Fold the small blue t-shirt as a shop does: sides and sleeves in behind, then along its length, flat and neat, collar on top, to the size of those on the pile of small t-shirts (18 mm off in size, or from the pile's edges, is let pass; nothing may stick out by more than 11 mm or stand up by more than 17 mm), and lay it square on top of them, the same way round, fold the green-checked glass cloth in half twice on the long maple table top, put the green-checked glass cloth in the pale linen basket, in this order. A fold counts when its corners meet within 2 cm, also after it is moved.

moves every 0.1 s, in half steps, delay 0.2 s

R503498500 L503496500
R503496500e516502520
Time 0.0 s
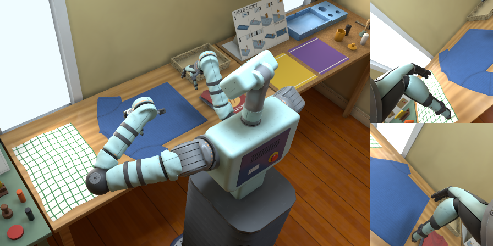C546 R521800603500600500441500581081t513490603i518589604m503590605e568811551 L465788523500600500559500419081t513510603i518411604m503410605e442774446

Re539504551
Re558502572
Re566492581
Re570478588
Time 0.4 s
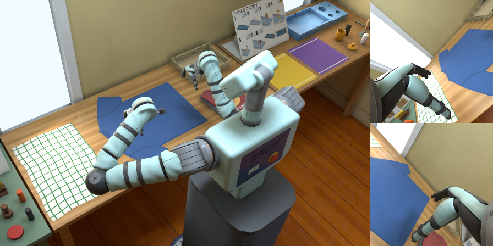C546 R521799603501600500441500581081t513490603i518589604m503590605e572811556 L464788523501600500559500419081t513510603i518411604m503410605e442774446

Re575462594
Re577446598 L503498497
R501496499e574426595
Re569412586
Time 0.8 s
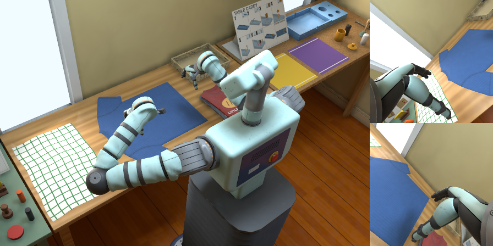C546 R521799603501600501441500581081t513490603i518589604m503590605e587807574 L465788523501600500559500419081t513510603i518411604m503410605e442774446

Re559400576
Re550394563
R503496497e538392550
R504496499e523426528
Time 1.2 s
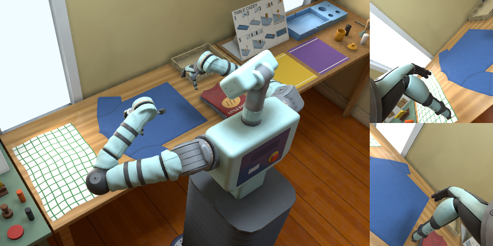C546 R521800603501600501441500581081t513490603i518589604m503590605e601788593 L465788523501600500559500419081t513510603i518411604m503410605e442774446

Re509472510
hold
hold
hold
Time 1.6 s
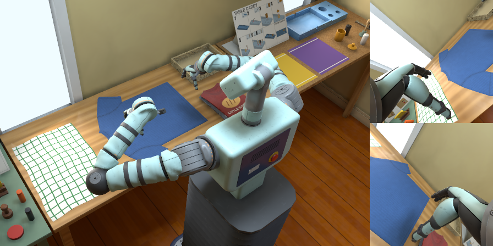C546 R522800603501600500441500581081t513490603i518589604m503590605e607773600 L465788523501600500559500419081t513510603i518411604m503410605e442774446

R501498499 L503500500e499494499
R501508499e500502503 L503508500e492472488
R501522499e501510507 L501520499e489480488
R501534499e501524510 L500534500e497550508
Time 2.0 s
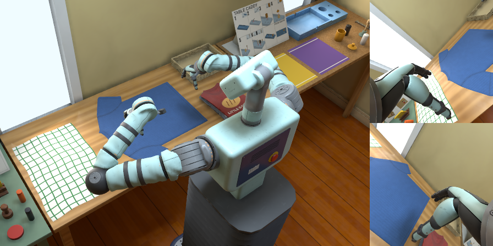C546 R522800603500600500441500581081t513490603i518589604m503590605e607773600 L465789523501600500559500419081t513510603i518411604m503410605e442773446

R500544500e500532511 L500550503499500499500e502586517
R500552500e501536510 L497566506496500496500e502578511
R503546500e501536510 L497562506494500497500e498560507
R503538497e498532510 L500550503e497548508
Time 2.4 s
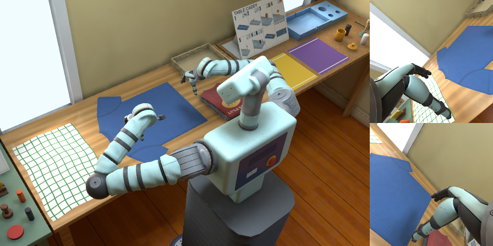C546 R521810603500600500441500581081t513490603i518589604m503590605e607777602 L464799524502600499559498419081t513510603i518411604m503410605e441780446

R503532497e497530511 L501544501497500500500e495544507
R503532497e497532511 L499548501497500497500e495546507
R501536499e495534513 L498552504496500496500e494548508
R500536500499500499500e495534513 L497554506e494550511
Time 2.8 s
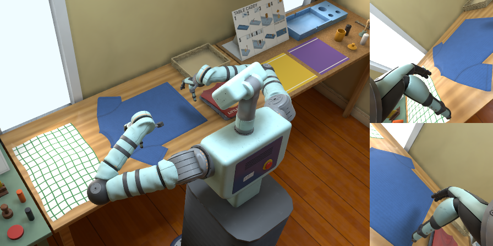C546 R522819603500600500441500581081t513490603i518589604m503590605e607785604 L464812525503600496559495419081t513510603i518411604m503410605e440792447

R503538500e497534514 L497556506496500498500e495552510
R501536499e497532514 L498552504494500497500e494550511
R501532499e497530514 L500550503496500496500e493548510
R503532497e497530514 L497556503497500497500e494552508
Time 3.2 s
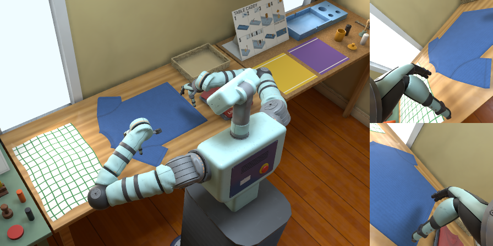C546 R521829603501600499441501581081t513490603i518589604m503590605e606792607 L463825526506600493559491420081t513510603i518411604m503410605e439803449

R503532497501500501500e496530517 L497556503496500498500e493552510
R501524499e496522517 L498544504496500498500e488542514
R503512500e495508513 L500526503497500497500e491526511
R503498497e498496507 L501508499499500499500
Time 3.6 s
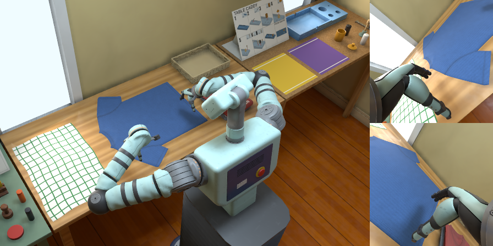C546 R522836603500600500441500581081t513490603i518589604m503590605e606799610 L462838527508599489558487420081t513510603i518411604m503410605e438814450

hold
hold
hold
hold
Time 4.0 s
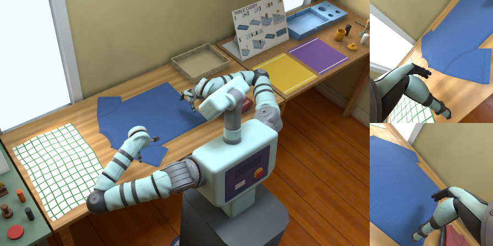C546 R522836603500600500441500581081t513490603i518589604m503590605e605799612 L462840527509599489558486420081t513510603i518411604m503410605e436817452

R504504502t500504501i500497501m500496500 L504502502t500497501i500503501m500504500e516552520
R510508502t500509501i500491501m500491500 L504502502500498500500t500491501i500509501m500510500e532592535
R514512503t500511501i500489501m500488500 L504502502t500488501i500511501m500512500e534582534
R515512502t500513500i500488500m500488500 L504500502501498501500t500488500i500512500m500512500e529558528
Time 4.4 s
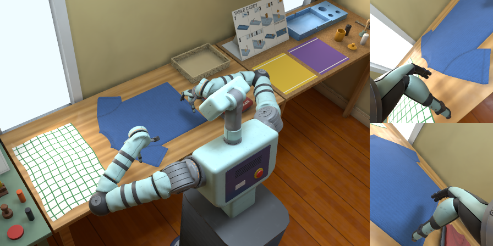C546 R522838603500600500441500581081t513492604i518587605m503588605e606799612 L462840527509599488558485420081t513509604i518413605m503413605e438821453

R511508500t500511500i500490500m500488500 Lt500489500i500511500m500512500e516532518
R506502500t500511500i500489500m500488500 Lt500489500i500511500m500512500
Rt500506500i500489500m500489500 Lt500493500i500507500m500508500
Rt500505500i500496500m500495500 Lt500491500m500501500
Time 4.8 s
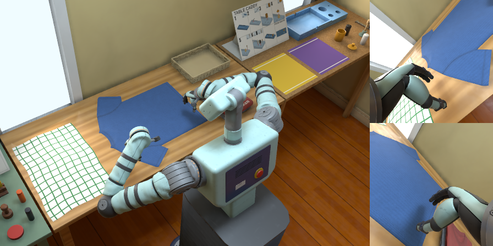C546 R525840604500600500441500581054t513506605i518572606m503572605e609801611 L462840528509599489559486421054t513494605i518428606m504428605e443834458

Rt500504500i500496500m500496500 Lt500499500i500502500m500502500
Lt500497500i500504500m500504500
R503496497t500499500i500499500m500499500 Lt500494499i500506499m500504499
Rt500505499i500495499m500498499 Lt501482497i500512498m500506499
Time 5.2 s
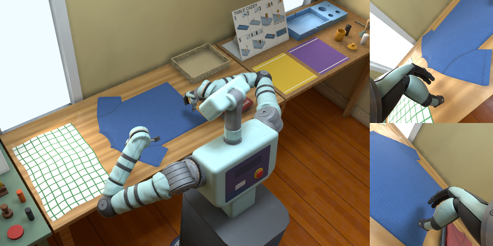C546 R525840604500600500441500581039t513513605i518565606m504564605e609801611 L462840528509599489559486421041t513487605i518434606m504433605e443834458

Rt500502500i500499500m500499500 Lt500499500i500501500m500501500
Rt500503500i500498500m500499500 Li500497501
Rt500500501i500502500m500501500
hold
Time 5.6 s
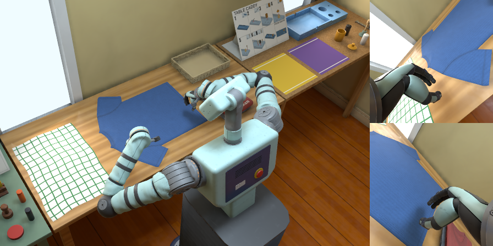C546 R525840604500600500441500581034t513515604i518562605m504562605e609800611 L462840528509599489559486421027t513479604i518441605m504438605e443834458

R504500499 L504500499
R506504500t500500499 L508502503500504500500
R510508502 L512504508500510500500e504506510
R517514504 L518508513501514501500e504506510
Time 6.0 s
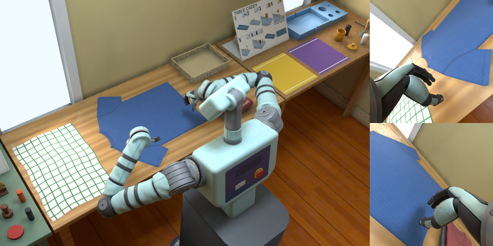C546 R525840604500600500441500581035t513515605i518563605m504563605e609800611 L463841528509599489559486421035t513484604i518437606m504437605e443834458

R521520505 L523514517501516501500e507512513
R524522505 L528516518501518501500e516524518
R525524507 L528518518501520501500
R525524507 L528520518500520500500
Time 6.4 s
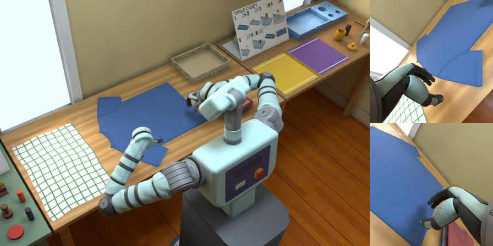C546 R528844605500600500441500581035t513515604i518563605m504563605e613802611 L467844531507599489550487415035t513484605i518437606m504437605e444836460

R524524505 L528522518501520501500
R522524507501500501500 L528522518504520502500
R524524508 L529522514507518502500e555558512
R525524507 L532524511507518502500e562558505
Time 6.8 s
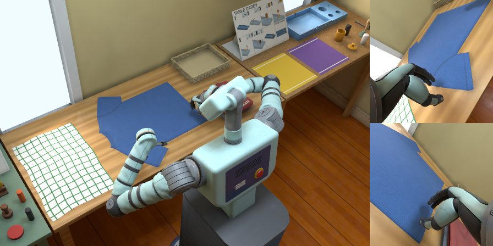C546 R534850607500600500441500581035t513515604i518563605m504563605e619805609 L472849535504599489536488408035t513484605i518437606m504437605e450844464

R525524507 L535526509508518503500
R524524505 L536526507510518502500
R522524504 L534528504508518500500
R520520504 L531526501507516502500e553532484
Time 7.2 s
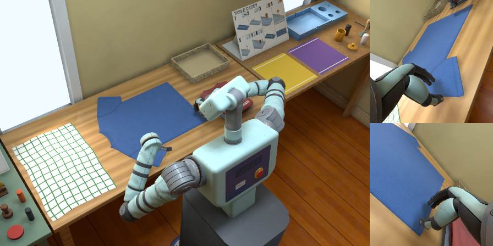C546 R539856609499600500441499581035t513515604i518563605m504563605e625807607 L480855538501600494523494403035t513484605i518437606m504437605e463855465

R515516505 L527520500506512503500e549528488
R511510503 L520514501504508502500e530516489
R507504502 L511508500503506500500
hold
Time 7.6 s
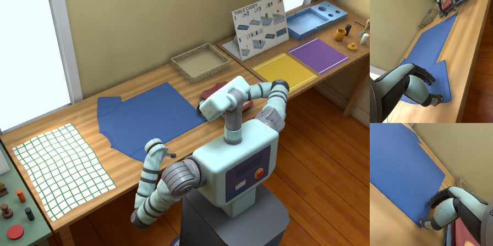C546 R543861610500600500441500581035t513515604i518563605m504563605e630808605 L486861539500600499512499401035t513484605i518437606m504437605e474862461

hold
R500498497
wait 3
R500496497 L502496496
hold
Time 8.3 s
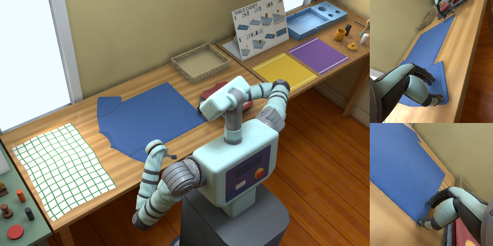C546 R543862610500600500441500581035t513515604i518563605m504563605e631808605 L487862539500600500511500401035t513484605i518437606m504437605e476863460

R500496497 L500496497
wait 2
R500500497 L501500499
R500504497 L502504496
R499508499 L502510496
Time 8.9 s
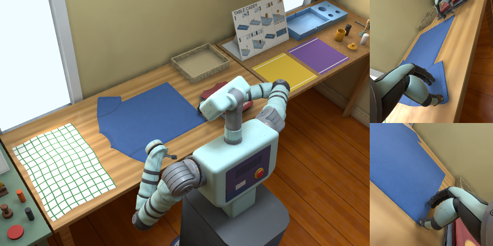C546 R543862610500600500441500581035t513515604i518563605m504563605e631808605 L487861539500600500511500401035t513484605i518437606m504437605e475863460

R499510499 L500512497
R501512499 L500512497
R501512499 L500510497
R499508499 L503508497
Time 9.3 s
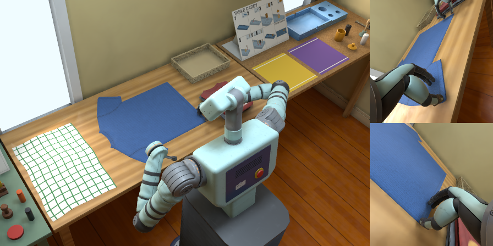C546 R543864610500600500441500581035t513515604i518563605m504563605e630810605 L487864539500600500511500401035t513484605i518437606m504437605e477863458

R499506499 L501506499
R500502497 L500502497
L500500497
hold
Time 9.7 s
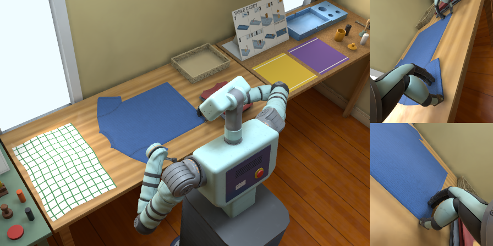C546 R543866610500600500441499581035t513515604i518563605m504563605e630811604 L487866539500600500511500401035t513484605i518437606m504437605e478864456

Rm500500501
Rt500502500i500498500m500498500 Lt500497500i500504500m500502500
R500500497501500501500t500504500i500495500m500496500 L500502497503500500500t500494500i500506500m500505500
R500502497503500503500m500496500 L500502497504500502500
Rt500504500i500496500m500496500 L500502497t500495500i500506500m500505500
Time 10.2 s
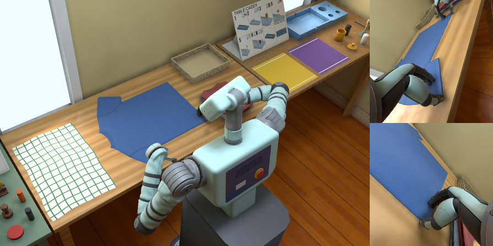C546 R543866610499600501441499581034t513516604i518563605m504563605e630811604 L487866539500600500511500401033t513483605i517438606m504438605e478864456

Ri500496500m500496500 Lt500496500i500507500m500505500
Rt500503500i500496500m500496500 L499502499500500500500t500496500i500507500m500505500
Rt500503500i500495500m500496500 Lt500496500i500507499m500505500
Rt500503500i500495500 Lt500496500i500508499m500505500
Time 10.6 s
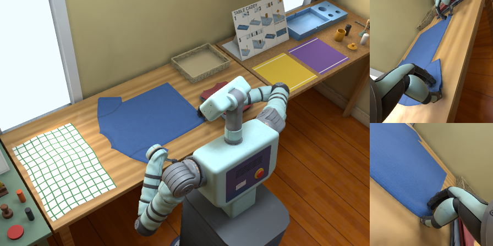C546 R543866610498600502441497581025t513520604i518558605m504558605e631812604 L487866539499600502511502401021t513477605i517443606m504444605e478864454

Rt500503500i500495500m500496501 Lt500496500i500507499m500505500
Rt500503500i500495500 Lt500495500i500506500m500505500
Rt499503500i500495500m500496500 Lt500495500i500506500m500505500
R501502499t499503500i500495500m500495500 Lt500495500i500506500m500505500
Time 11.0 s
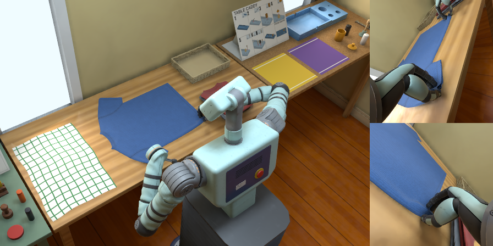C546 R543866610498600502441497581018t513523604i518554605m504554605e631812604 L487866539499600503511503401011t513473605i518451605m504449605e478864454

Rt500504500i500494500 Lt500495500i500507499m500505500
Rt500504500i500494499m500496500 Lt500494500i500507499m500505500
Rt500504500i500494500m500496500 Lt500494500i500507498m500506500
Rt500504500i500494499m500496500 Li500502499m500506499
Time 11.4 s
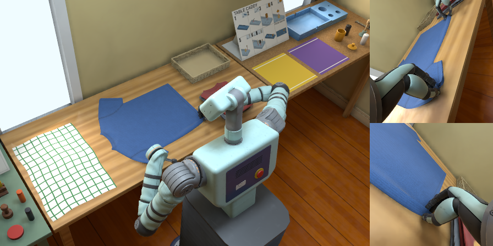C546 R543866610498600502441497581009t513527604i518548606m504549605e631812604 L487866539499600503511503401002t513469605i518456606m504455606e478864454

Rt500504500i500494499m500496500 Lt500497499m500506500
Rt500505500i500494498m500495500 Lt501484495i498511496m500505498
Rt500506500 Lt503473488i497518492m501508495
Rt500502499m500495500 Lt504464482i497523488m501510493
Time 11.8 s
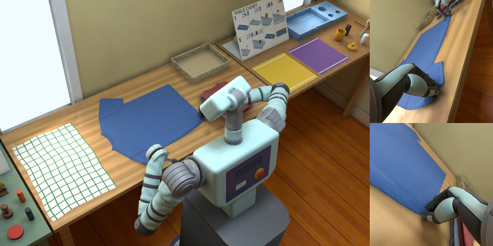C546 R543866610498600502441497581002t513529605i518543606m504545605e631812604 L487866539499600502511502401000t512469606i518457606m503459606e478864454

Rt500509497m500498499
Rt502521492i498488495m500494497 Li496522488
Rt503531486i497482491m501492495
Rt504532484i498480490m501491495
hold
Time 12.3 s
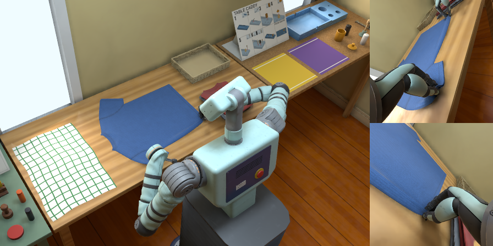C546 R543866610498600502441497581000t512530605i517542605m503542605e631812604 L487866539499600502511502401000t512468606i518459605m504459606e478864454

hold
R500498500499500499500 L499496499
R500494500497500497500t504532484m499491495 L497488500497498500500
R500488500495500494500 L497476503496494498500
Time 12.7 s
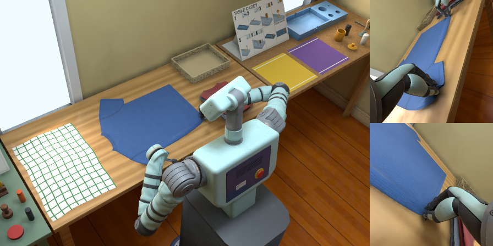C546 R543866610498600502441498581000t513531605i518541605m505542605e631812604 L487866539499600502511502401000t512468606i518459605m504459606e478864454

R501482501492500494500 L497466506493494498500
R500480503490500493500 L494460508492494500500e482494560
R498482504489500491500 L492456512490492498500e470486565
R497482506488500490500 L487456518489488497500e441464565
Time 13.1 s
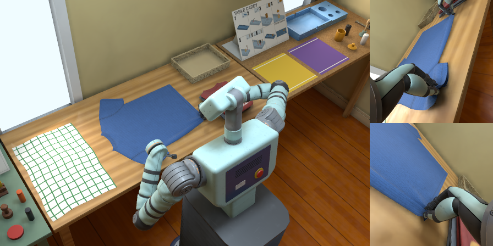C546 R543864610502600496441504581000t513531605i518541605m504541604e630810605 L486861540500600498514498401000t512467606i519459605m504458606e476863461

R497484506488500490500 L482458522487488498500e413440559
R494488505486500491500 L479462527486488497500e406422551
R494490505488500492500 L476464530485486495500e415414546
R495490507489500491500 L475470531486486494500e432418541
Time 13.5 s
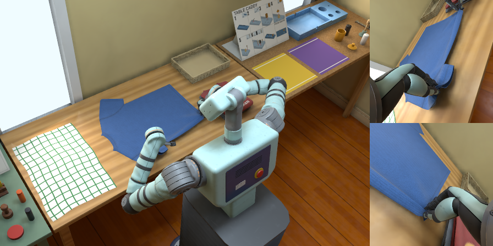C546 R542861612510599487442516580000t513531605i518541605m504540604e627806607 L483852544502599489522489403000t511467606i519459605m504458606e464855475

R495492507488500490500 L475476531487486495500e450430535
R494492508488500490500 L473482533487486495500
R494492508489500491500 L473486533489486494500
R493494510488500492500 L473488533489486494500
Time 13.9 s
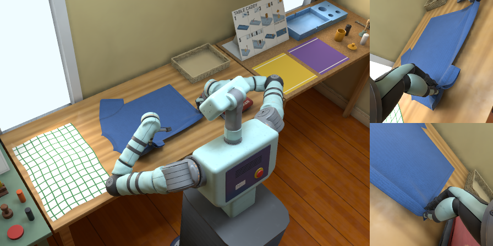C546 R541860613517596477444528578000t513531605i518541605m504540604e623804608 L477847551507597478532477408000t511467605i519459605m503458606e448837484

R491494511486500491500 L474490534489486494500
R491494511488500490500 L473492536489486494500e490462531
R491494511489500491500 L472492534489486494500
R493496510490500493500 L476494530490488495500
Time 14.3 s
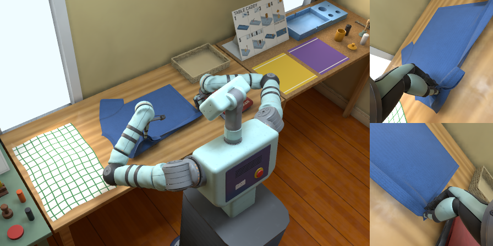C546 R540859616523592468446540574000t513531605i518542605m504540604e618803610 L472845559515594470540466415000t511467605i519459605m503458606e445828491

R495496507492500494500 L481496526492492497500
R497496506493500495500 L487496518496494498500
R497496503 L490496509497494500500
R497496500499500499500 L496496504
